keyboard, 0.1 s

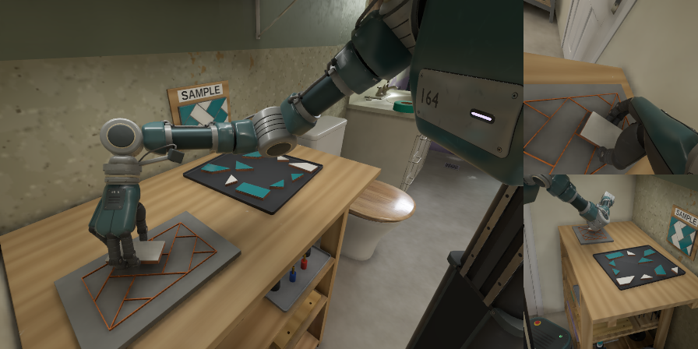R -258 367 353, -3 100 7, 3 8 -100, 45, tips 15 17 124, 23 76 126, 6 76 125, -10 42 56, -22 42 51. Base. Camera 424, -1 49 87, 100 1 0

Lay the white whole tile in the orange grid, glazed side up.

> x15
